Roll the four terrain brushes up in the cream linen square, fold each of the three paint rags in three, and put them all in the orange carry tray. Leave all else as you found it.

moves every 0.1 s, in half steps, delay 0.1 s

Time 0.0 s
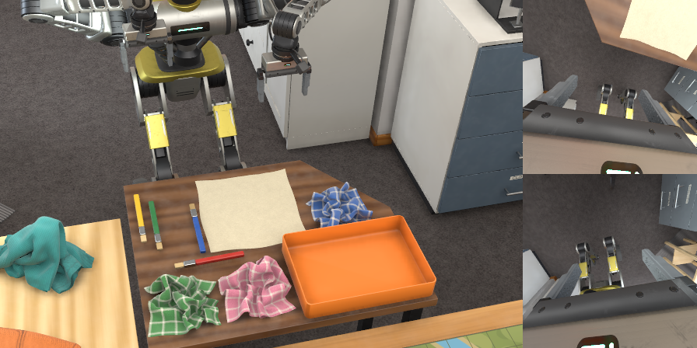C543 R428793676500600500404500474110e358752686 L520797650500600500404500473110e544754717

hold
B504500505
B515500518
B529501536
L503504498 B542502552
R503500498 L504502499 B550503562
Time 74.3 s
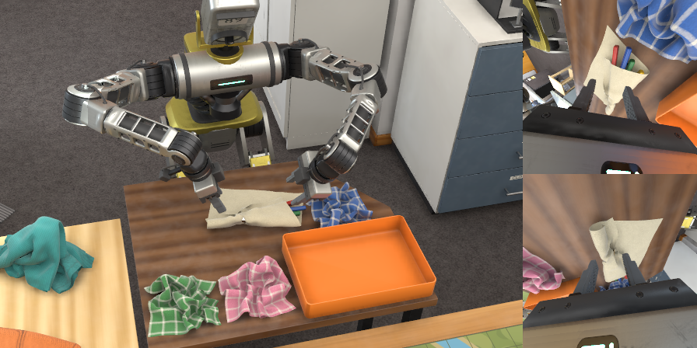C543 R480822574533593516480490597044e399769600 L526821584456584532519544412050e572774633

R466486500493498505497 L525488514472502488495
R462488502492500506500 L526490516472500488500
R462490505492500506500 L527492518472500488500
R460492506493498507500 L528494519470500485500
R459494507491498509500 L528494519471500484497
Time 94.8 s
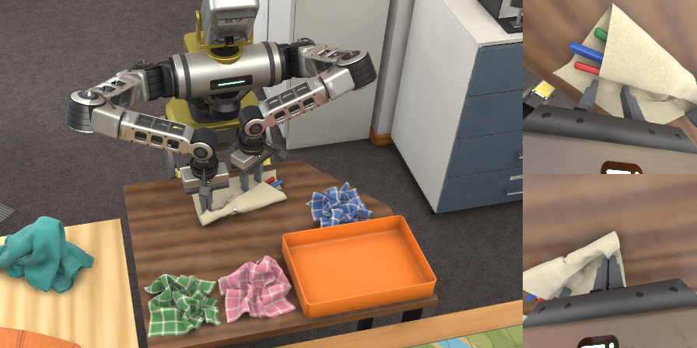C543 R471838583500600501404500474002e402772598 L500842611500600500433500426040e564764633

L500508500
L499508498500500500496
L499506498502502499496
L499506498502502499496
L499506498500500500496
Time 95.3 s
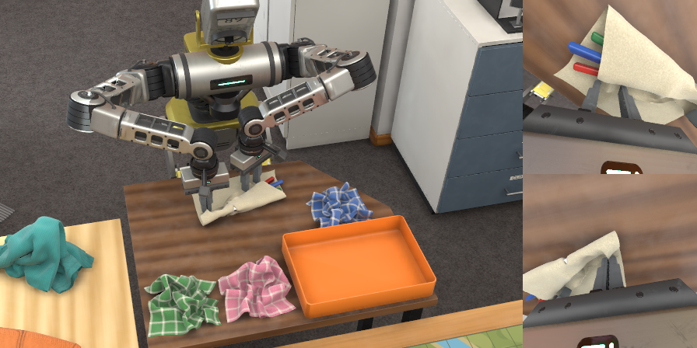C543 R471838583500600501404500474002e402772598 L500843610500600500432500426033e564764633

R500500500 L499506498500500500496
L500506500500500500496
L500506500502500499496
L501506502502500499496
hold
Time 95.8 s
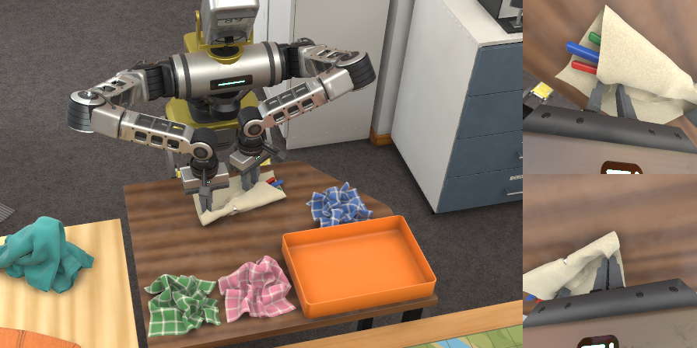C543 R471838583500600501404500474002e402772598 L499843610500600500432500426023e563764633

L501506502500500500497
hold
hold
L501504502503500500496
hold
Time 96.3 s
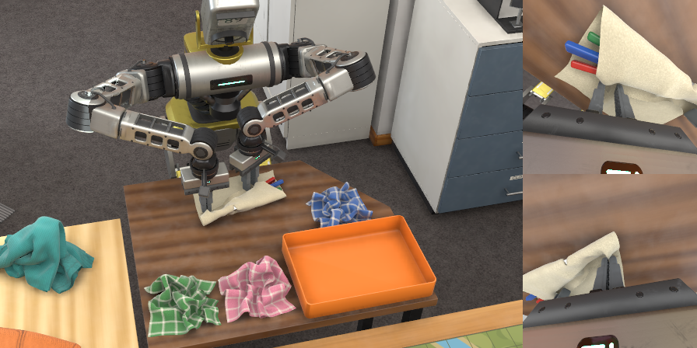C543 R471838583500600501404500474002e402772598 L499843610500600500432500426019e563764633

L500506500500500500497
hold
L500506500502500499497
hold
L500504500500500500497
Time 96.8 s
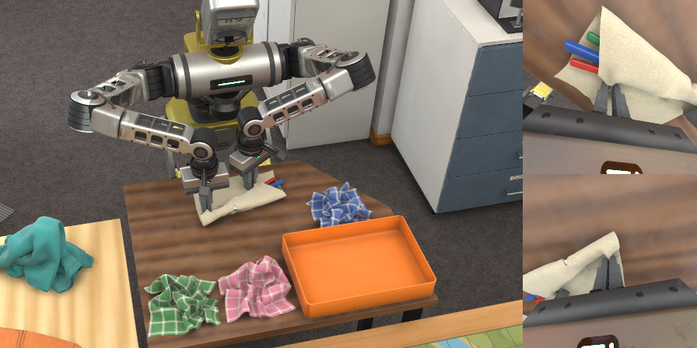C543 R471838583500600501404500474002e402772598 L499843610500600500432500426009e563764633

L499504498
L499506498
L499506498
L499506498500500500497
L500506500
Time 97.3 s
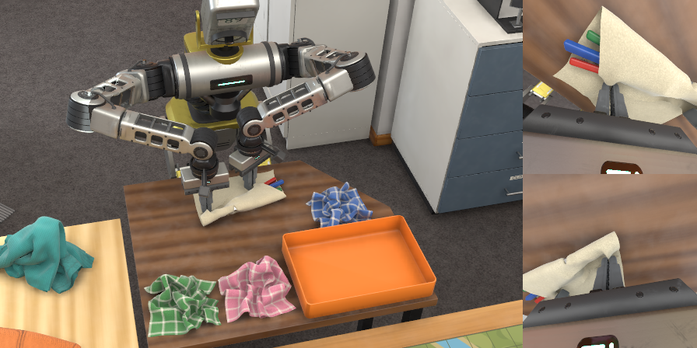C543 R471838583500600501404500474002e402772598 L499842610500600500432500426005e563765633

hold
hold
R500498500 L500498500
R500496497 L502490499502502499506
R501494494 L503478498
R501492494 L505470494500504500500
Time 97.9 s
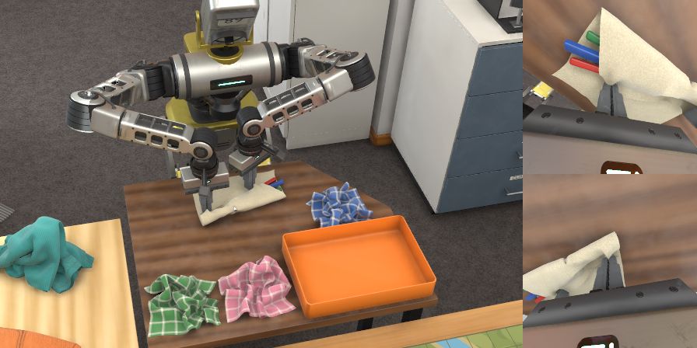C543 R471838583500600501404500474002e402772598 L499842610500600500432500427002e563764633

R503488493 L508468490500506500500
R503488493501500502500 L508468490501508502500
R503488490504500502500 L511470488504510502500
R505488489506500501500 L514474485506510501500
R504488488507500503500 L516476481508512501500
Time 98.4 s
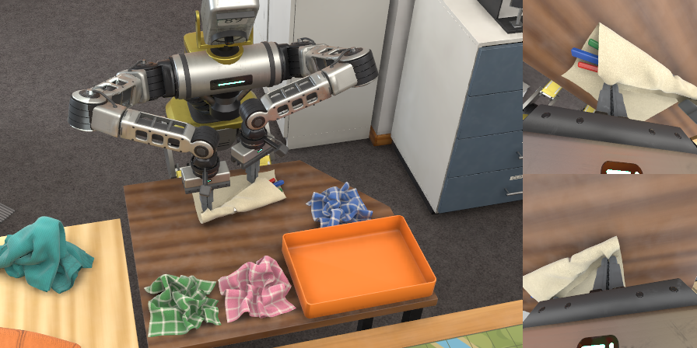C543 R472835581499600502404500474002e403771598 L501833607499600502428501431002e566763635

R502488489510500503500 L517478479510514503500
R501490492 L515486482507512503500
R503492493506500501500 L509492489504508502500
L504494495
hold
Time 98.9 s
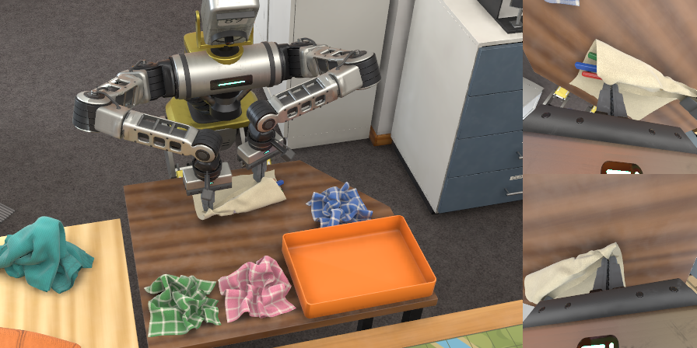C543 R472832579498600509404500473002e406771597 L505829603498600508421503439002e568765635

hold
R500498497500500500500 L505498494503502500500
R501494492503500500500 L510494486504506502500
R504490485507500503500 L516488477507510503500
R505490479508500504500 L518484470507512503500
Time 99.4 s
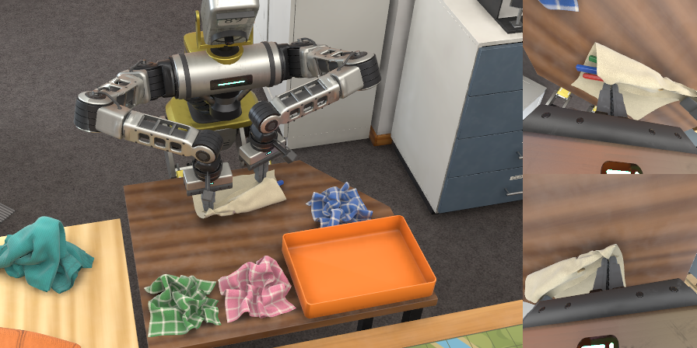C543 R473831578497599510404500474002e407771597 L506828601497599510419504441002e568766634

R507492478510500503500 L520486466508514504500
R507494478508500501500 L519490465508514504500
R507496478510500503500 L519494465511514505500e486512488
R506498477510500503500 L519498465511514505500e484512487
R506500477510500503500 L519502465509512506500
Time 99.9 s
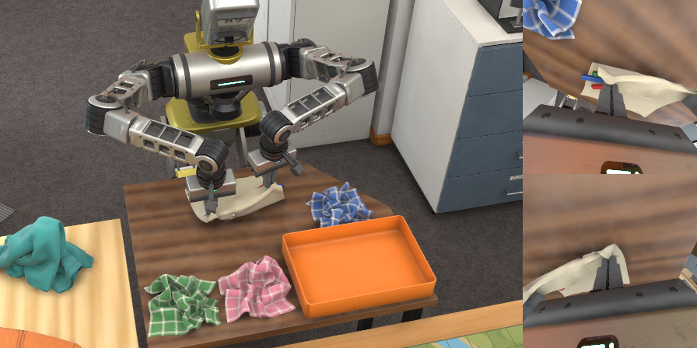C543 R474829572495598519404500474002e413772595 L511824592495598519413505452002e566769632

R505504479511500502500 L517504466509512506500
R507506478512500504500 L517508466511512505500
R505510479512500504500 L516512464511512505500
R505512479512500504500 L516516464512510506500
R505514479512500504500 L515516465512510506500
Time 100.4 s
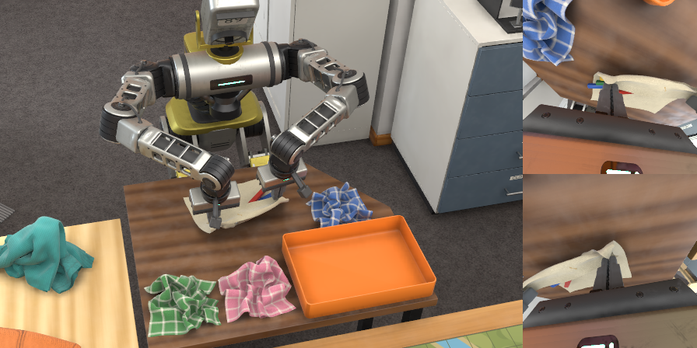C543 R476830566492595529404500473002e422776592 L516826583492595529407504463002e560775627

R505512482510500503500 L512516472508508504500
R502510489505500504500 L507512483504506502500
R499504496501500502500 L504506492503502500500
hold
R500500500 L500500500500500500500
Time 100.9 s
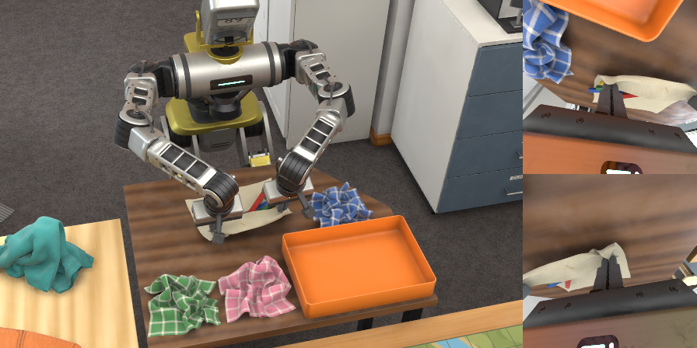C543 R477833562490593536404500473002e430780591 L519829577490593536405502468002e552781623

hold
hold
hold
R500504497 L502506496497500500500
R502508496496500498500 L504514495494502499500
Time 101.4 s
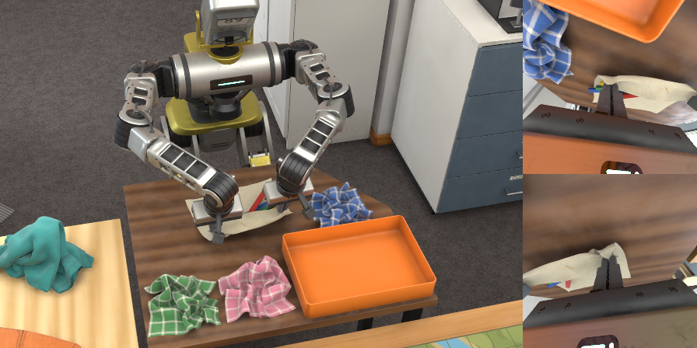C543 R477833562490593536404500473002e429780591 L518829576490593536405502468002e552781623

R503516493489500498500 L504524492490502497500
R503518493485500496500e478492503 L505530489485502496500
R503522493481500494500e471490504 L505534489482502495500
R501522494481500494500e466494504 L504534492479500495500
R500518497484500494500e475494503 L501526494482500495500
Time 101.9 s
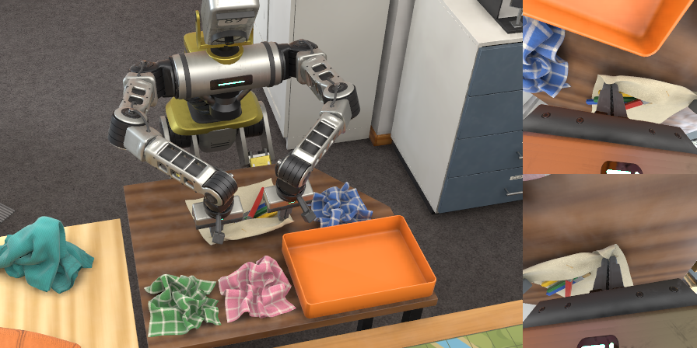C543 R478837561493596526404500473002e426779591 L520836574493596527405502470002e556781624

R502512499488500496500 L500516497489500498500
R500506500 L500508500494500499500
R500502500497500500500
hold
hold
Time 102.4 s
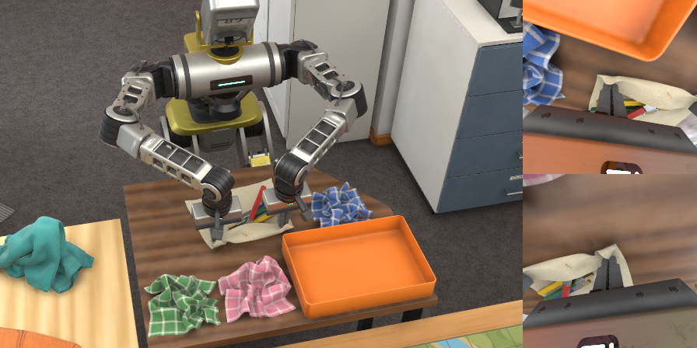C543 R478840561496598517404500473002e421778592 L520840574495598517405501470002e560781625

R499500498500500500510 L500500500500500500510
R499500498500500500507 L500500500500500500507
L502500499
hold
R500500500501500502517 L500500500500500500516
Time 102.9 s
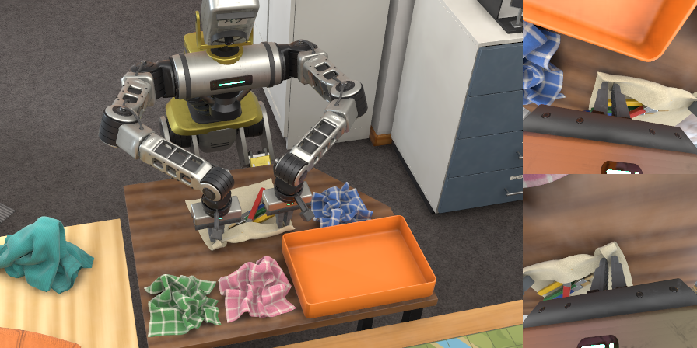C543 R478840560496598517404500473007e421778592 L520840573495598517405501470008e560781625

L500498500
R497496500500500500504 L501496502500500500506
R497490500500502500500 L504490502500498500500
R497480500498506501500 L507480503499494498500
R496460501496518501500 L511460505498480497500
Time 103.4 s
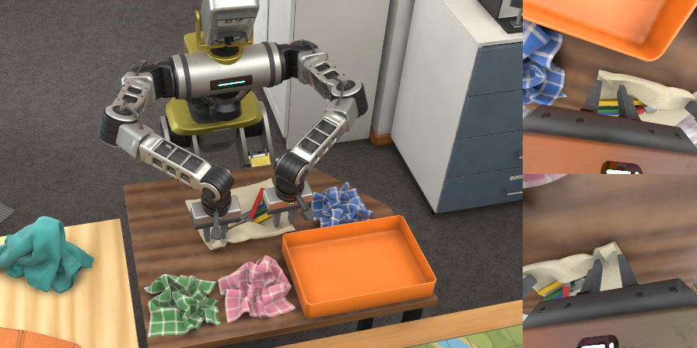C543 R477839560495598517403500474029e421778592 L520839574495598517405501469029e561781626

R494444502494528502500 L513444508497468492500e512458516
R492444506493534505500 L518444512497464492500
R492456506493532505500 L524454513495464493500
R490464507494532502500 L527464518495466493500
R487466509493530500500 L529466521494468495500
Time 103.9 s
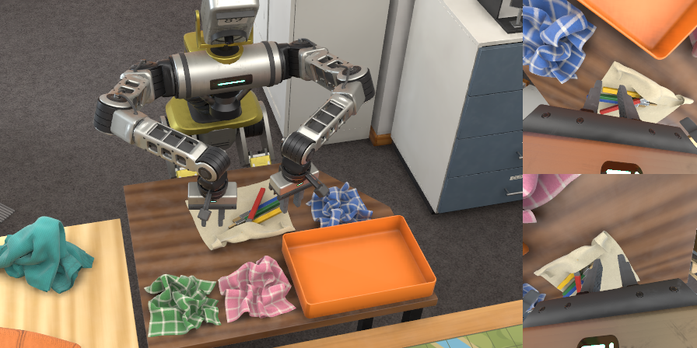C543 R476827561496599513400496498029e418770594 L525827576497599513417504445029e565772630

R484468512493530500500 L534468527495468496500
R482472513494530502500 L539472531495468496500
R480476517493530500500 L544476535494468495500
R478478518493530500500 L548478540494468495500
R476482522493530500500 L551482545493468497500e549480556
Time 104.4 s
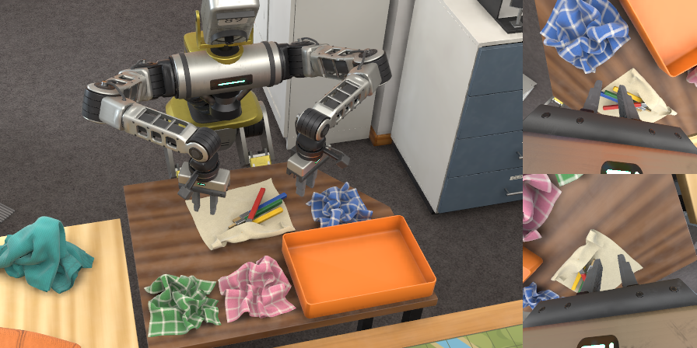C543 R471818564499600507404497527029e411765598 L534818584498600506437504422029e576765640

R476488522493530500500 L551488545493470497500
R480492517494522499500e471484521 L541492537495476496500
R485496510494514499500e480488514 L528496526496484498500
R492500506497508500500 L515500514
L505500504
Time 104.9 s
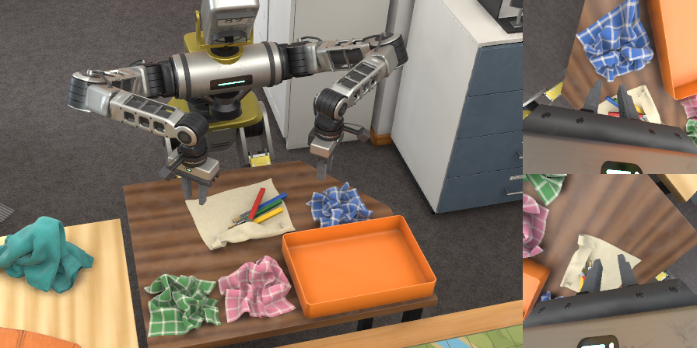C543 R466815569500600500412500548029e402761603 L546815594500600500458500409029e587762653

hold
hold
R521502509500496500500
R544506518500492500500
R571512528500488500500
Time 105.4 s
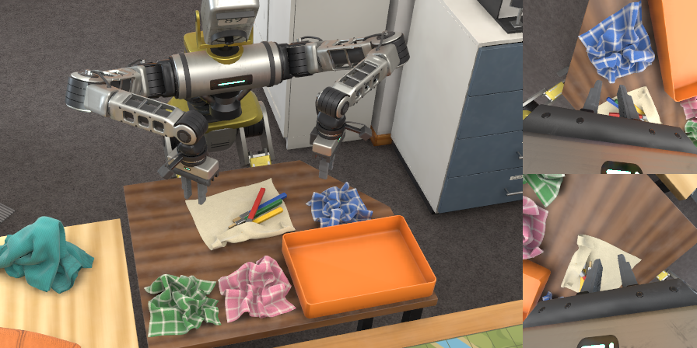C543 R467816570500600500412500548029e403761603 L546815595500600500458500409029e588762654

R586520535500484500500
R590528537500484500500e572496484
R583532532500486500500e570500488
R573538527502488499500e562508488
R562542522502490499500
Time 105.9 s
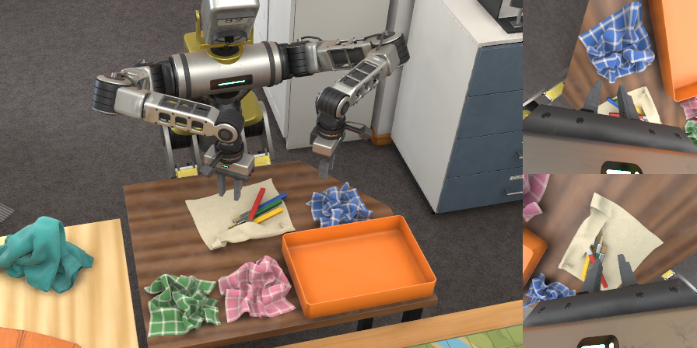C543 R488821578500600500407500536029e420761599 L546815595500600500458500409029e588762654

R551550518500492500500
R544554513499494498500
R526550506
R508540501500498500500
R500524500
